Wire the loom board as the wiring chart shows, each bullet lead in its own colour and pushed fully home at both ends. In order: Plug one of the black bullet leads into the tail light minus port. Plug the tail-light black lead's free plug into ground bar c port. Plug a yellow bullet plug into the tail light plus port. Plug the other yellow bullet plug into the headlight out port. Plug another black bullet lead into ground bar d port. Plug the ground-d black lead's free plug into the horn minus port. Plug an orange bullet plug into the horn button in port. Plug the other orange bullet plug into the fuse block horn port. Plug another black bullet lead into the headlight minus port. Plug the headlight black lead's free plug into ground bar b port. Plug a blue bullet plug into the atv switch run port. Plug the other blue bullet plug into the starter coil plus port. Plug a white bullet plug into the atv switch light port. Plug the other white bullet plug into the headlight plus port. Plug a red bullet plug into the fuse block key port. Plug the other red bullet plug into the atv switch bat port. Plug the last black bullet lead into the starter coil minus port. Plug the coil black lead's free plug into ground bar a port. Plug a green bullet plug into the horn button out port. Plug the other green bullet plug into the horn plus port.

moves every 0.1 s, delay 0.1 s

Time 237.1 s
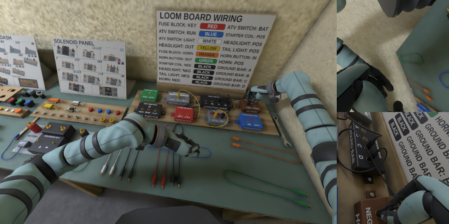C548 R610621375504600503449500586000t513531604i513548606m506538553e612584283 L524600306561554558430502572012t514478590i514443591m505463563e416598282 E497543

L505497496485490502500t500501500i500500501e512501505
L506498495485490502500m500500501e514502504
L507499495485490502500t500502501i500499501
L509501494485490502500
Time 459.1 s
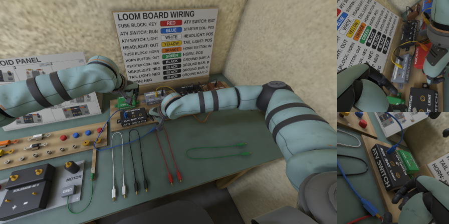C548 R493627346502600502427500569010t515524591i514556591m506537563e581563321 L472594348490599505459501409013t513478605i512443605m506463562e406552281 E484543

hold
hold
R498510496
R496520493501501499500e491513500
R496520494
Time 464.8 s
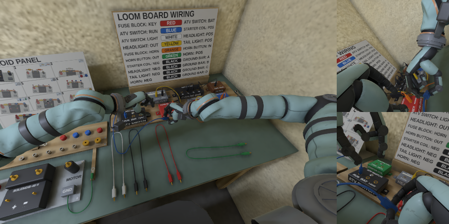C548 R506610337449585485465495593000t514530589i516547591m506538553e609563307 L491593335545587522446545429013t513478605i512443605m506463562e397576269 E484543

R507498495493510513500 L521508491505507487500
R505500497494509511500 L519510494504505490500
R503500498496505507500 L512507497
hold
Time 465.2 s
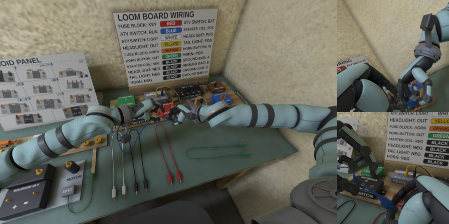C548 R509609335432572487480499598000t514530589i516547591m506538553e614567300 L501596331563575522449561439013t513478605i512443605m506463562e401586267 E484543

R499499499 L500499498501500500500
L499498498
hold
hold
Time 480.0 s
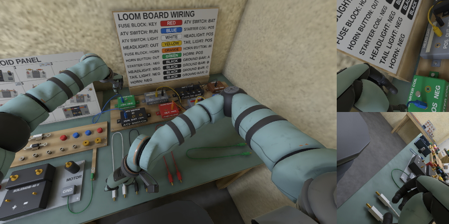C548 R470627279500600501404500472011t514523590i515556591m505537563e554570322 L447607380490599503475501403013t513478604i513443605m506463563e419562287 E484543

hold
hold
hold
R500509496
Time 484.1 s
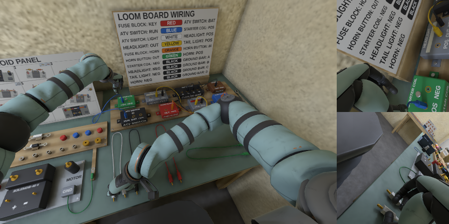C548 R470633277500600500404500472009t514524590i514555591m505537562e554576320 L447606380490599503475501403013t513478604i513443605m506463563e419562287 E484543

hold
hold
hold
hold
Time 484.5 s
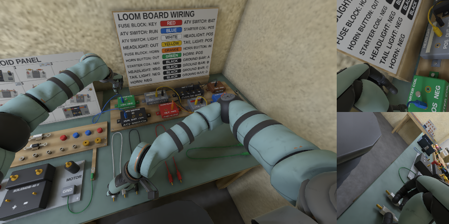C548 R470633277500600500404500472010t514523590i514556591m505537562e554575321 L447606380490599503475501403013t513478604i513443605m506463563e419562287 E484543

hold
hold
hold
hold
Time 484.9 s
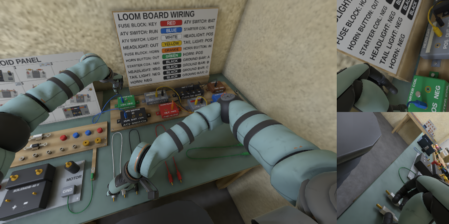C548 R470633277500600500404500472010t514523590i514556591m505537562e554575321 L447606380490599503475501403013t513478604i513443605m506463563e419562287 E484543

hold
hold
R496499498
R491498496500501500500
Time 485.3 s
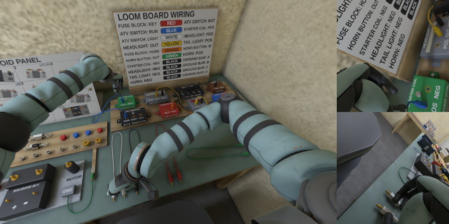C548 R470633277500600500404500472010t514523590i514556591m505537562e554575321 L447606380490599503475501403013t513478604i513443605m506463563e419562287 E484543

R488497495
R488497495500501500500
R489498496500501500500
R489499496500501500500
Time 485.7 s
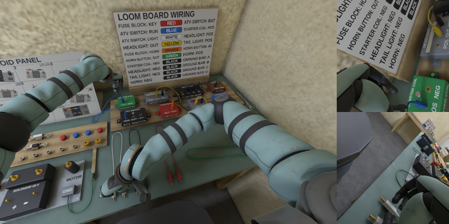C548 R465632275500600500404500473010t514523590i514556591m505537562e549576320 L447606380490599503475501403013t513478604i513443605m506463563e419562287 E484543

R491501496
R493503497
R496505497
R498505498
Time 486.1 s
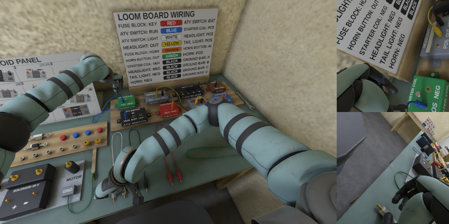C548 R461633274500600500404500474010t514523590i514556591m505537562e545577319 L447606380490599503475501403013t513478604i513443605m506463563e419562287 E484543

R500504499
R500503499
R498502499
R496501498
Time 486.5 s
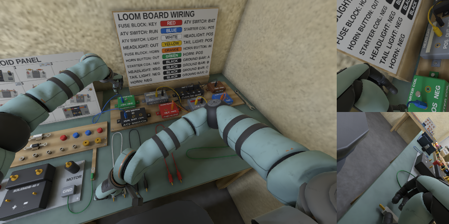C548 R460636274500600500403500474010t514523590i514556591m505537562e544579318 L447606380490599503475501403013t513478604i513443605m506463563e419562287 E484543

R496500497
R496501497
R496502498
R496502498
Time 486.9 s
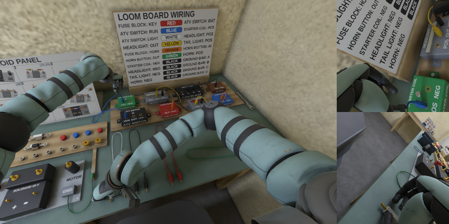C548 R458637273500600500404500474010t514523590i514556591m505537562e542579317 L447607380490599503475501403013t513478604i513443605m506463563e419562287 E484543

hold
hold
R502499500
R504500500
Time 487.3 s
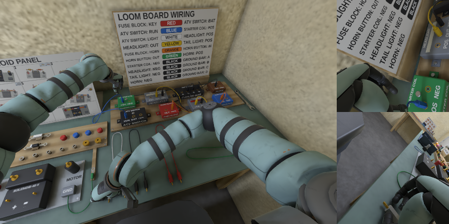C548 R457637273500600500404500474010t514523590i514556591m505537562e541580317 L447607380490599503475501403013t513478604i513443605m506463563e419562287 E484543

R503501500
R502501499
R501500499
hold
Ri500500501
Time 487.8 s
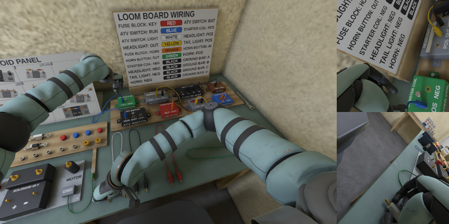C548 R458638273500600500403500474010t514523590i515556591m505537562e542580317 L447607380490599503475501403013t513478604i513443605m506463563e419562287 E484543

hold
Rt500502500i500498501
Rt500505500i500496501
R501500499
Ri500495500
Ri500495500
Rt500497500i500500501
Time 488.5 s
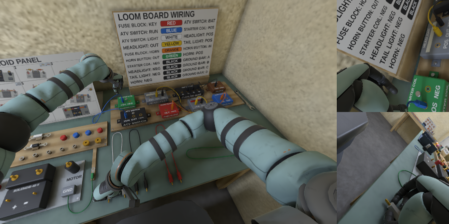C548 R458638273500600500403500474004t514527590i515552591m505537562e542580317 L447607380490599503475501403013t513478604i513443605m506463563e419562287 E484543

Rt500500499i500498499
Rt501504497i501496497m500500497
Rt501507497i501493497
hold
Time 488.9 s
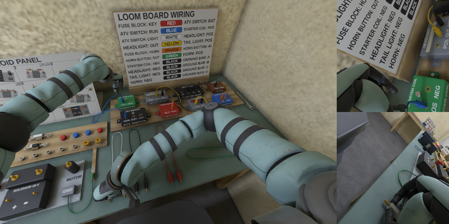C548 R458638273500600500403500474004t514527590i515550591m505537562e542580317 L447607380490599503475501403013t513478604i513443605m506463563e419562287 E484543

Rt501507498i501494498m500500497
Ri501494498
Rt501508497m500500497
Ri501494498m500500497
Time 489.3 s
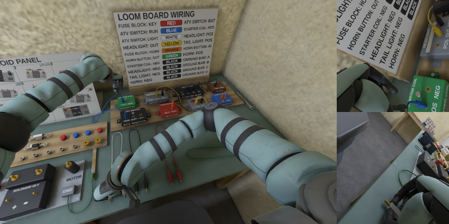C548 R458638273500600500403500474002t514528590i516548590m505537558e542580317 L447606380490599503475501403013t513478604i513443605m506463563e419562287 E484543

hold
hold
Rm500500498
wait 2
R500496499
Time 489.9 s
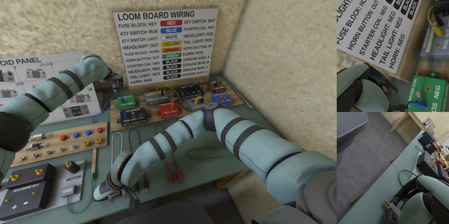C548 R458638273500600500403500474001t514528590i516548590m506537554e542580317 L447607380490599503475501403013t513478604i513443605m506463563e419562287 E484543

R500493499
R501490499
R501489499
hold
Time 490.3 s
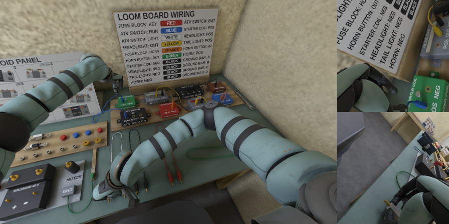C548 R458636273500600500404500474001t514528590i516548591m506537553e542579317 L447607380490599503475501403013t513478604i513443605m506463563e419562287 E484543

R501497499
hold
hold
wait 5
Rt502514493i502489494m500501500 L501492495500505495500
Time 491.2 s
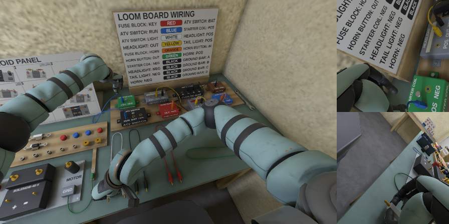C548 R458634273500600500404500474001t514528590i516548591m506537553e542578318 L447607380490599503475501403013t513478604i513443605m506463563e419562287 E484543

R501497500501500501500t503519489i504484490 L502486491500510490500
R502488503505497502500 L503485486500512487500
R505478508510493502500i503483489 L505485481500512487500
R508474515512490503500 L507485476500512488500
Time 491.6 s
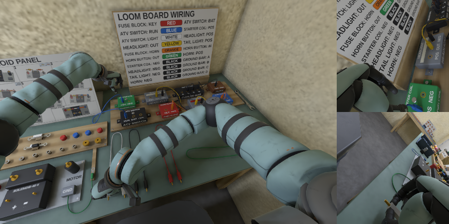C548 R459631275498600505404500471000t514530590i515548591m506538553e543577318 L449602375505600504462505408013t513478604i513443605m506463563e414563284 E484543

R511475523514488504500i504483489m500500499 L509486472499512488500
R514477530514488504500 L511488468499512487500
R515478535514489503500 L512489466499512487500
R516479539514489503500 L513490464499512487500
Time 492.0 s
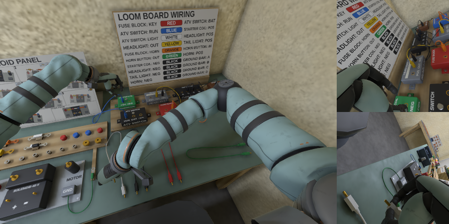C548 R463621287490596525411502455000t514530590i515548591m506538552e549564323 L453597363523597501448513415013t513478604i513443605m506463563e405567278 E484543

R517481541514489504500 L514491463499512487500
R518483542514489504500 L515493463499512487500
R518484542515489503500 L515495463499512487500
R517486540515489503500 L515497465499512487500
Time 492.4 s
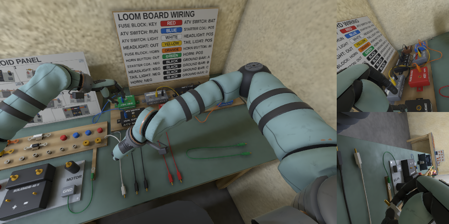C548 R470613306479588542420508441000t514530590i515548591m506538552e562552325 L459593348541591495438524425013t513478604i513443605m506463563e397574269 E484543

R516489537514488504500 L515498467499512487500
R514492532514488504500 L514500470499513488500
R512494527515489503500 L514502473499512488500
R509497519515489503500 L515506476499510489500
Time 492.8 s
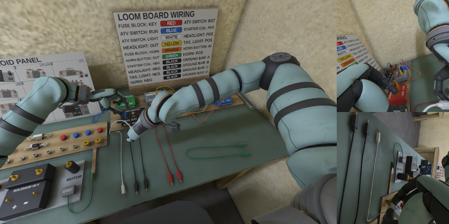C548 R476608322465576555430518431000t514530590i515548591m506538552e573545324 L466593334555582486431535437013t513478604i513443605m506463563e395582263 E484543

R506499511513490503500 L515508480500508492500
R503500504508494502500 L510505488500504496500
R501499500503498501500 L504501495
hold
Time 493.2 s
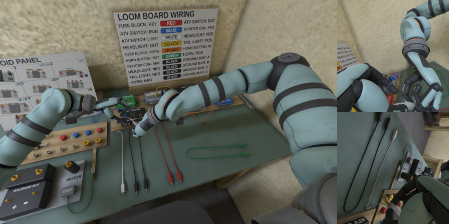C548 R478608327456566561438526426000t514530590i515548591m506538552e578545323 L471596327561577481429542443013t513478604i513443605m506463563e397589260 E484543

hold
hold
hold
L505506500499501499500
L510512501498501498500
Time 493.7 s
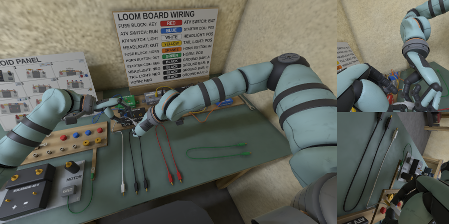C548 R478608327456566561438527426000t514530590i515548591m506538552e578545323 L471596327561576480429542443013t513478604i513443605m506463563e397589260 E484543

R501499499 L510512500
L509510499
L507508498
L506505497
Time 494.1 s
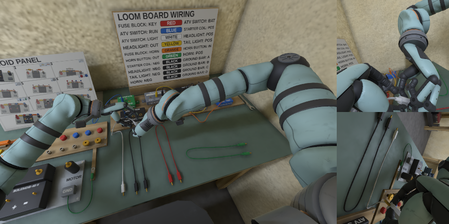C548 R478608327456566561438526426000t514530590i515548591m506538552e578545323 L475602327562575478429542443013t513478604i513443605m506463563e400592260 E484543

L503502498
Lm500501500
hold
Lm499501500
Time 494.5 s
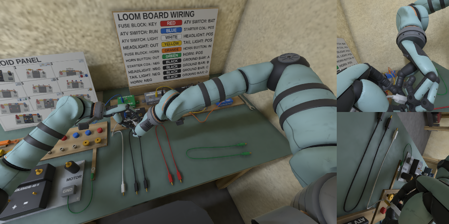C548 R478608327456566561438527426000t514530590i515548591m506538552e578545323 L476603327562575478429542443012t513478604i513443605m506463563e401593260 E484543

Lt500498500i500501500
L500498498t500496500i500504500
L499498498
Lt500496500i500504500
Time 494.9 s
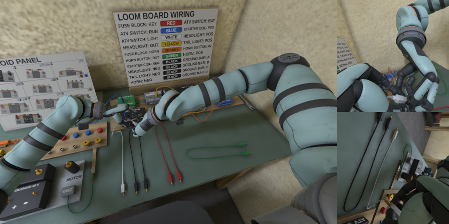C548 R478608327456566561438527426000t514530590i515548591m506538552e578545323 L476603327562575478429542443009t513476604i513445605m505464563e401593260 E484543

Lt500497500i500504500m501499500
Lt500497500i500504500
Lt500497500i500504500
Lt499497500
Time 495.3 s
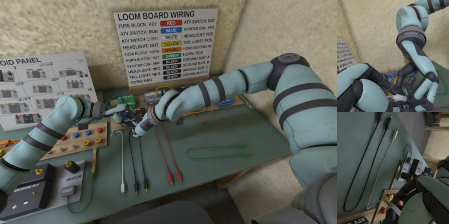C548 R478608327456566561438527426000t514530590i515548591m506538552e578545323 L476603327562575478429542443003t513472604i513449605m506463563e401593260 E484543

Lt500497500i500499500
Lt500499500i501503499
Lt500494498i501508498m500500498
Lt501490497i502513496m500500497
Lt501489496i502513495
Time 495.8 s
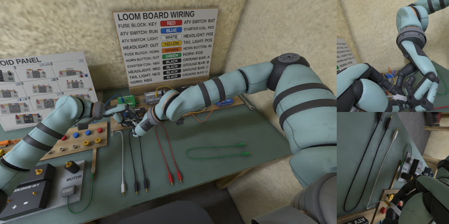C548 R478608327456566561438527426000t514530590i515548591m506538552e578545323 L476603327562575478429542443002t513471604i513450605m506463563e401593260 E484543

Lt501489496i502513495m500500497
Lm500500497
Rt503514493i503487492 Li502512496
Rt501505498i501495498 Lm500500497
Rt500499500i500500501
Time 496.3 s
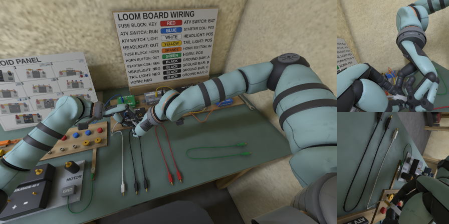C548 R478608327456566561438527426000t514530590i515548591m506538552e578545323 L476603327562575478429542443001t513470604i513451605m506463558e401593260 E484543

Rt500499500i500501500
Rt500498499i500501499 Lm500500498
Rt500498499i500502499
Rt500494499i499506499m500500502
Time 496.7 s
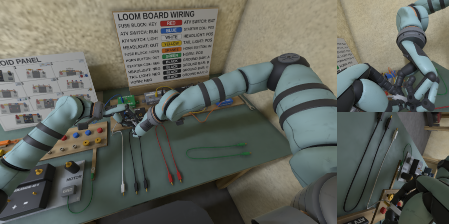C548 R478608327456566561438527426003t514528590i515550592m506538552e578545323 L476603327562575478429542443001t513470604i513451605m506462556e401593260 E484543

Rt500494501i499508500m500499505 Lm500500498
Rt501496501m500498506
Ri500503501m500499506
Rm500500505
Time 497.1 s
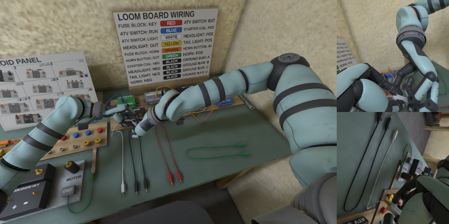C548 R478608327456566561438526426012t514522590i514557591m506536556e578545323 L476603327562575478429542443001t513471604i513452605m506462554e401593260 E484543

Ri500499500m500501504
hold
hold
R501499498 L500497499
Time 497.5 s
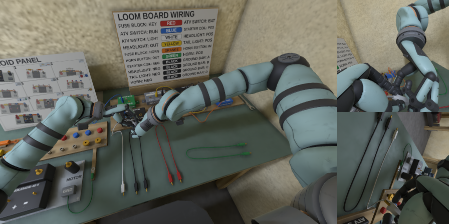C548 R478608327456566561438526426012t514522590i514557592m506537562e578545323 L476603327562575478429542443001t513471604i513452605m506462554e401593260 E484543

R507498495 L498490502502500503500
R515496492 L495483506504500507500
R526492494 L496481510505501511500
R535487499 L498483515507501514500
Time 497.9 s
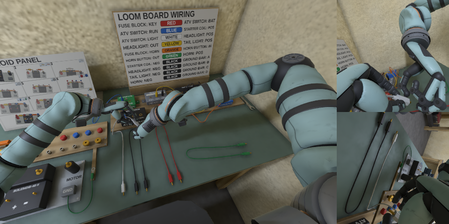C548 R481607325456566561438527426012t514522590i514557591m506537562e582545322 L474600329559579481427540444001t513471604i513452605m506462554e400590262 E484543

R540483507 L499487518508501515500
R540480515500499500500 L500490520508501515500
R538478521e531474477 L501494522508501516500
R533479523 L502498524508501516500
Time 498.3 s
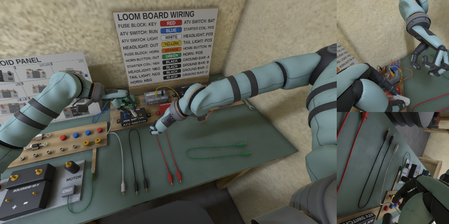C548 R497601329455565561438526426012t514522590i514557591m506537562e596534315 L473595337540591489419529450001t513471604i513452605m506462554e401579270 E484543

R520486515 L503503524508501515500
L503507523508501515500
L504512521508501516500
L504516519508501515500
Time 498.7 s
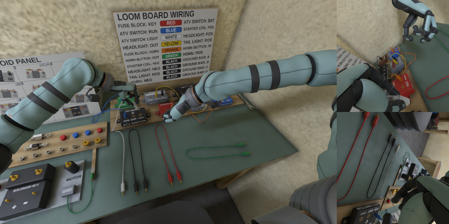C548 R507595335455565561438526426012t514522590i514557591m506537562e604532309 L473597348517599499412515454001t513471604i513452605m506462554e408572279 E484543

L503522516507501513500
L502528513506501511500
L502529509504500506500
L501527504502500502500
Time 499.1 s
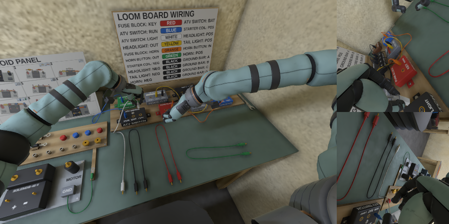C548 R507595335455565561438526426012t514522590i514557591m506537562e604531308 L474607357497600509410501457001t513471604i513452605m506462554e416572283 E484543

L500516500
hold
hold
hold
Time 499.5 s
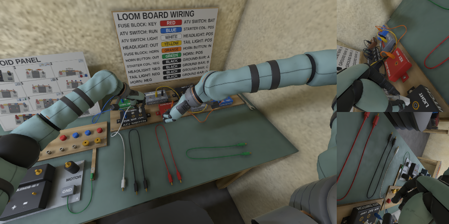C548 R507595335455565561438526426012t514522590i514557591m506537562e604531308 L474614358495599510410500457001t513471604i513452605m506462554e418575282 E484543

hold
hold
R499499498
hold
R499498498
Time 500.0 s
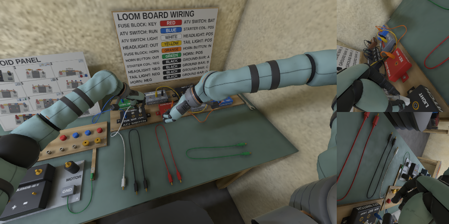C548 R506596335455565561438526426012t514522590i514557591m506537562e604531308 L474614358495599510410500457001t513471604i513452605m506462554e418576282 E484543

hold
hold
L498503498
L496507498
L497506499
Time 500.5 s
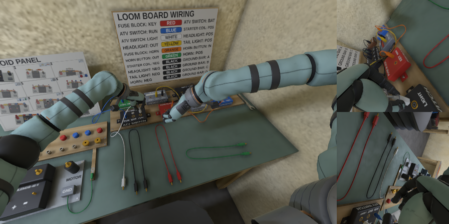C548 R506595335455565561438526426012t514522590i514557591m506537562e604531309 L474616358495599510410500457001t513471604i513452605m506462554e418576282 E484543

L499503499
L500502499
L500503499
L499504499
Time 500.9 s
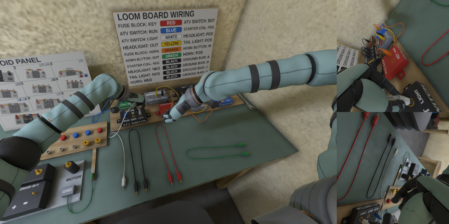C548 R506595335455565561438526426012t514522590i514557591m506537562e604531309 L474618358496599510410500457001t513471604i513452605m506462554e418577282 E484543

L499504498
L500504498
L499503499
hold
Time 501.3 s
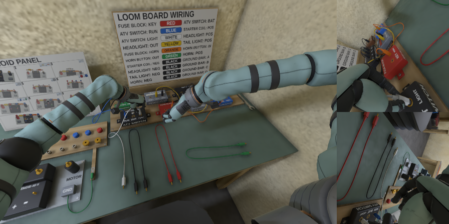C548 R506595335455565561438526426012t514522590i514557591m506537562e604532309 L473619358496599511410501457001t513470604i513452605m506462554e418578282 E484543

hold
L499505499t502486495i503515494
L499508499t503476490i505524488
L499511499t504471486i506529484
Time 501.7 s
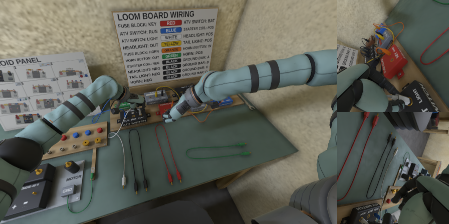C548 R506595335455565561438526426012t514522590i514557591m506537562e604532309 L473620359496599511410501457000t513470604i514452605m506462553e418578282 E484543

L498513499i505529483
hold
Lt505472485
L498500500
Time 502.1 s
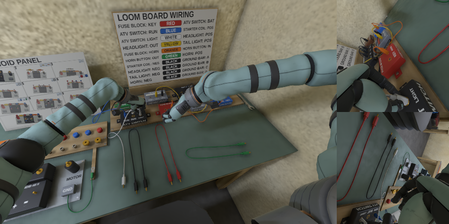C548 R506596336455565561438526426012t514522590i514557591m506537562e603532310 L473622359496599511410501457000t511469604i514452605m506462553e419579282 E484543

L499495499
L499494499
R499498498
L500494498
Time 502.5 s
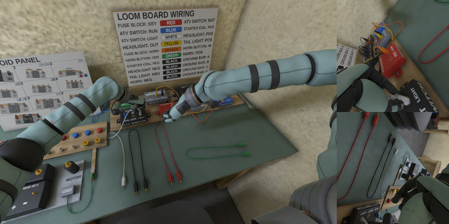C548 R506595335455566561438526426012t514522590i514557591m506537562e604531308 L474621358496599510410500457000t511469604i514452605m506462553e419579281 E484543

hold
hold
L499499498t506469484i506531482m500500499
L498503497t506469483i506531481
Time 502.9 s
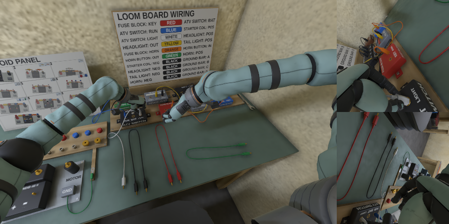C548 R506595335455565561438526426012t514522590i514557591m506537562e604531308 L474621358496599510410500457000t511469604i514452605m506462553e419579281 E484543

L497506497
L497509498t506468483i506532481
L497509499
L497508500
